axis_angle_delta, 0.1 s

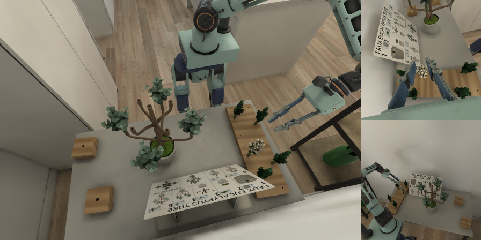R 531 126 303, 6 -70 -71, -100 -8 0, 31. Base. Camera 756 -263 843, -51 8 -86, 21 98 -3

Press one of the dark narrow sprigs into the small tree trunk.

position: 0.9 4.0 -3.7; rotation: -0.20 -0.04 0.98 4.8
base: 0.0 0.0 0.0
